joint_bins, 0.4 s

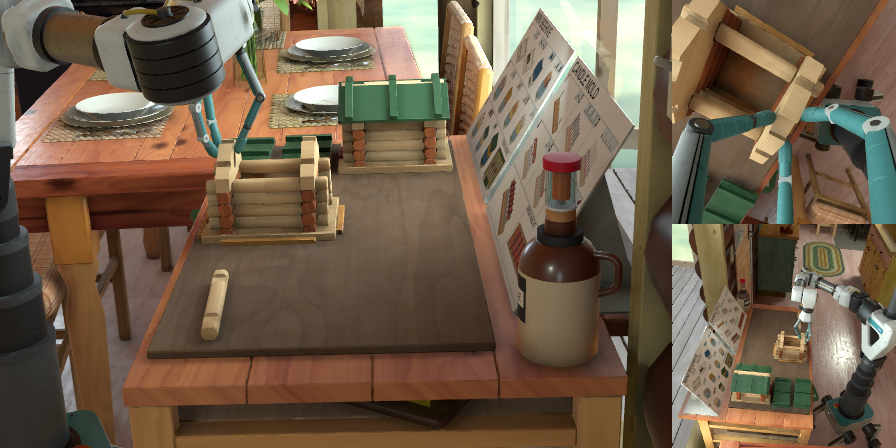R joints 87 70 -70 130 -83 102 86, 348 -240 142, 0 0 -100, -90 43 0, 33, tips 0 -17 202, 22 14 200, -21 14 200. Torso joints 312. Base. Camera -116 -1828 620, 35 87 -35, 92 -39 -4

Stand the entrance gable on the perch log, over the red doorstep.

141 129 129 125 139 135 127 68 128 119 127 134 131 128 122 131 128 128 128 128 128
